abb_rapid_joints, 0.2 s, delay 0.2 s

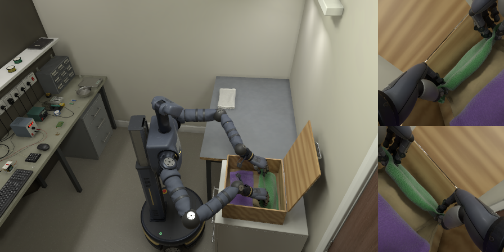R joints 69 68 -73 109 41 -51 48, 613 -326 88, 30 -5 -95, 95 10 29, 3, tips 18 32 124, 21 50 125, 9 51 126, -12 47 122, -28 48 109. L joints 90 3 -98 77 40 -55 67, 648 -133 89, 30 -6 -95, -86 41 -29, 5, tips 18 -33 125, 21 -54 127, 2 -51 127, -13 -47 121, -28 -49 109. Torso joints 590. Base. Camera 288 -1248 1517, -5 74 -67, 100 1 -7
T_ROB_R: MoveAbsJ [69.0,67.8,-72.6,108.8,41.1,-51.0,48.0], vmax, fine, tool0;
T_ROB_R: g_MoveTo 3.0;
T_ROB_R: Set_thumb [18.1,32.2,124.2];
T_ROB_R: Set_index [21.1,49.5,125.4];
T_ROB_R: Set_middle [8.7,50.8,126.3];
T_ROB_R: Set_ring [-12.5,47.2,121.7];
T_ROB_R: Set_little [-27.9,48.5,109.4];
T_ROB_L: MoveAbsJ [89.7,3.3,-97.6,77.0,40.2,-55.5,67.2], vmax, fine, tool0;
T_ROB_L: g_MoveTo 4.5;
T_ROB_L: Set_thumb [17.7,-33.0,125.4];
T_ROB_L: Set_index [21.3,-53.7,126.6];
T_ROB_L: Set_middle [2.1,-51.3,127.5];
T_ROB_L: Set_ring [-12.8,-47.4,121.4];
T_ROB_L: Set_little [-27.6,-48.7,108.8];
Set_torso [590.1];
Set_base [0.0,0.0,0.0];

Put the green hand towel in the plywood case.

T_ROB_R: MoveAbsJ [69.2,67.6,-73.1,108.6,45.9,-53.3,45.7], vmax, fine, tool0;
T_ROB_R: g_MoveTo 0.0;
T_ROB_R: Set_thumb [20.6,71.4,104.4];
T_ROB_R: Set_index [18.3,26.1,113.6];
T_ROB_R: Set_middle [4.8,38.2,119.0];
T_ROB_R: Set_ring [-12.4,46.7,121.5];
T_ROB_R: Set_little [-27.9,48.4,109.4];
T_ROB_L: MoveAbsJ [89.0,3.4,-97.2,77.0,44.9,-56.6,64.7], vmax, fine, tool0;
T_ROB_L: g_MoveTo 0.0;
T_ROB_L: Set_thumb [21.0,-76.3,103.3];
T_ROB_L: Set_index [18.4,-26.3,113.3];
T_ROB_L: Set_middle [5.3,-35.6,119.1];
T_ROB_L: Set_ring [-12.7,-47.5,121.3];
T_ROB_L: Set_little [-27.6,-48.5,108.7];
